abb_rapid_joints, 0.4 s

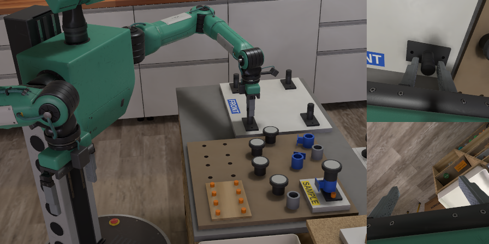R joints 7 110 7 109 114 -96 21, 424 -511 331, 0 0 -100, 0 100 0, 110. L joints 85 78 -94 117 -95 82 71, 470 419 80, 0 -1 -100, 52 -85 1, 34. Torso joints 548. Base. Camera 1037 -1128 942, -42 77 -48, 89 46 -5
T_ROB_R: MoveAbsJ [7.3,110.4,7.0,109.5,114.1,-96.4,20.8], vmax, fine, tool0;
T_ROB_R: g_MoveTo 110.0;
T_ROB_L: MoveAbsJ [85.2,78.3,-94.0,117.3,-94.8,82.1,70.8], vmax, fine, tool0;
T_ROB_L: g_MoveTo 33.9;
Set_torso [548.3];
Set_base [0.0,0.0,0.0];

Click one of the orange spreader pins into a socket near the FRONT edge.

T_ROB_R: MoveAbsJ [7.2,110.5,7.0,109.4,114.2,-96.2,20.7], vmax, fine, tool0;
T_ROB_L: MoveAbsJ [92.4,74.1,-92.1,118.6,-89.1,89.3,66.6], vmax, fine, tool0;
Set_base [-0.1,0.0,0.0];
